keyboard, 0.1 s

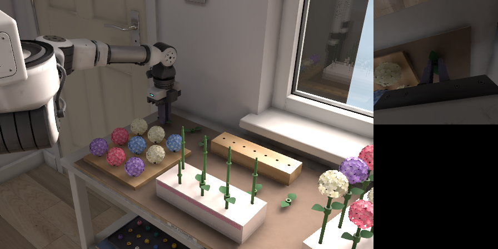R -74 614 1154, -1 100 1, 66 0 75, 13. Base. Camera 1408, 0 48 88, 100 0 0

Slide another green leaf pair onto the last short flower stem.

> d2 r12 s15 e1 x4
